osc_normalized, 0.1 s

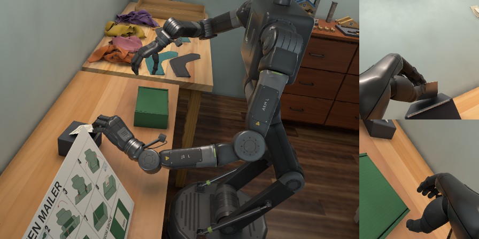R 460 -101 952, 6 3 -100, 88 47 7, 64, tips 14 7 124, 21 86 125, 4 87 125, -13 87 122, -28 88 110. L 548 310 927, 75 -55 -37, -41 6 -91, 0, tips 15 -41 124, 21 -51 126, 4 -55 125, -13 -56 121, -27 -49 109. Base. Camera 330 1249 1580, -3 -85 -53, -99 -5 13

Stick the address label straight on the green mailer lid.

[0.000, 0.000, 0.000, 0.000, 0.000, 0.000, -0.33, 0.000, 0.000, 0.000, 0.000, 0.000, 0.000, 0.000, 0.000, 0.000, 0.000, 0.000, 0.000, 0.000, 0.000, 0.000, -0.018, 0.002, 0.088, 0.000, 0.000, 0.000, 1.00, 0.000, 0.000, 0.000, 0.000, 0.000, 0.000, 0.000, 0.000, 0.000, 0.000, 0.000, 0.000, 0.000, 0.000, 0.000, 0.000, 0.000, 0.000]
